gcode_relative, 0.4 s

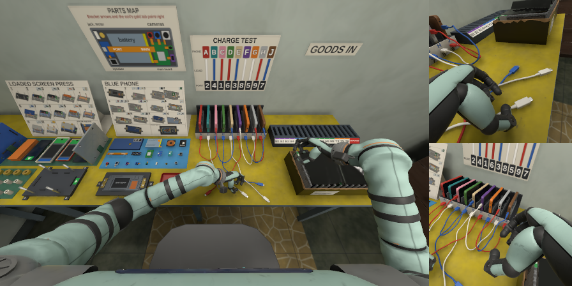R 378 -286 1016, 1 57 -82, 100 -3 0, 14, tips 14 21 91, 14 58 92, 5 37 62. L 329 -111 827, -39 -43 -82, -74 67 0, 11, tips 15 -23 90, 14 -56 92, 6 -37 63. Base. Head 0 49. Camera 98 -1 1442, 62 0 -79, 0 -100 0

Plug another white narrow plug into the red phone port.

T1 G91 G1 X-0.4 Y-0.2 Z0.1 A0.0 B0.0 C0.0 S14.1
T2 G91 G1 X-15.8 Y-17.8 Z-25.4 A0.0 B0.1 C1.0 S11.1
